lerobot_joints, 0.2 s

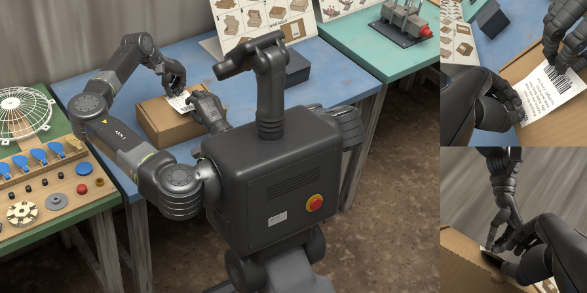R joints 59 22 -87 130 -46 -100 76, 470 -16 106, 85 1 -52, 52 1 85, 17, tips 16 29 125, 21 62 125, 4 61 125, -13 59 121, -28 61 109. L joints 101 19 -87 69 113 -66 -43, 574 -6 90, 0 2 -100, -3 100 2, 4, tips 17 -38 125, 21 -58 125, 4 -57 125, -12 -58 122, -27 -60 109. Torso joints 175. Base. Camera -693 582 1211, 62 -37 -69, -49 -87 3
{"right_j1.pos": 59.4, "right_j2.pos": 22.2, "right_j3.pos": -87.4, "right_j4.pos": 129.9, "right_j5.pos": -46.2, "right_j6.pos": -99.7, "right_j7.pos": 75.7, "right_grip.pos": 18, "right_thumb_x.pos": 15.5, "right_thumb_y.pos": 29.2, "right_thumb_z.pos": 124.5, "right_index_x.pos": 20.9, "right_index_y.pos": 61.6, "right_index_z.pos": 125.4, "right_middle_x.pos": 3.7, "right_middle_y.pos": 61.0, "right_middle_z.pos": 124.8, "right_ring_x.pos": -12.5, "right_ring_y.pos": 58.5, "right_ring_z.pos": 120.9, "right_little_x.pos": -28.0, "right_little_y.pos": 61.1, "right_little_z.pos": 109.3, "left_j1.pos": 101.0, "left_j2.pos": 19.3, "left_j3.pos": -87.1, "left_j4.pos": 69.3, "left_j5.pos": 113.1, "left_j6.pos": -65.9, "left_j7.pos": -42.9, "left_grip.pos": 4, "left_thumb_x.pos": 17.2, "left_thumb_y.pos": -38.5, "left_thumb_z.pos": 124.6, "left_index_x.pos": 21.1, "left_index_y.pos": -57.8, "left_index_z.pos": 125.2, "left_middle_x.pos": 4.3, "left_middle_y.pos": -57.1, "left_middle_z.pos": 125.0, "left_ring_x.pos": -12.2, "left_ring_y.pos": -58.3, "left_ring_z.pos": 121.6, "left_little_x.pos": -27.1, "left_little_y.pos": -60.1, "left_little_z.pos": 109.2, "t1.pos": 174.7, "forward.pos": 0.0, "left.pos": 0.0, "turn_left.pos": 0.0}

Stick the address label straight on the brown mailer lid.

{"right_j1.pos": 57.0, "right_j2.pos": 21.5, "right_j3.pos": -85.7, "right_j4.pos": 132.5, "right_j5.pos": -45.7, "right_j6.pos": -100.6, "right_j7.pos": 72.4, "right_grip.pos": 20, "right_thumb_x.pos": 14.7, "right_thumb_y.pos": 27.2, "right_thumb_z.pos": 123.9, "right_index_x.pos": 20.9, "right_index_y.pos": 62.2, "right_index_z.pos": 125.4, "right_middle_x.pos": 3.7, "right_middle_y.pos": 61.9, "right_middle_z.pos": 124.8, "right_ring_x.pos": -12.5, "right_ring_y.pos": 62.8, "right_ring_z.pos": 121.9, "right_little_x.pos": -28.0, "right_little_y.pos": 64.8, "right_little_z.pos": 109.3, "left_j1.pos": 100.2, "left_j2.pos": 19.2, "left_j3.pos": -87.5, "left_j4.pos": 68.7, "left_j5.pos": 112.6, "left_j6.pos": -65.5, "left_j7.pos": -43.6, "left_grip.pos": 9, "left_thumb_x.pos": 13.0, "left_thumb_y.pos": -36.2, "left_thumb_z.pos": 124.8, "left_index_x.pos": 21.0, "left_index_y.pos": -60.4, "left_index_z.pos": 126.0, "left_middle_x.pos": 4.1, "left_middle_y.pos": -59.7, "left_middle_z.pos": 126.6, "left_ring_x.pos": -12.2, "left_ring_y.pos": -58.3, "left_ring_z.pos": 121.6, "left_little_x.pos": -27.2, "left_little_y.pos": -60.0, "left_little_z.pos": 109.3, "t1.pos": 175.7, "forward.pos": -0.1, "left.pos": -0.2, "turn_left.pos": 0.0}
